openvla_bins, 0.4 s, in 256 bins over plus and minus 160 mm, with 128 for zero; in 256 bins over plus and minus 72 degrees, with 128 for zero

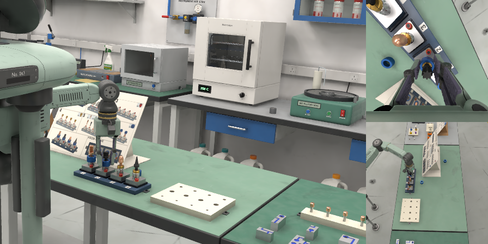R -271 133 1657, -7 97 22, -94 1 -35, 30. Base. Camera 584, 7 -97 -22

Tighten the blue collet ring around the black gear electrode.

128 128 128 127 128 128 98 128 128 128
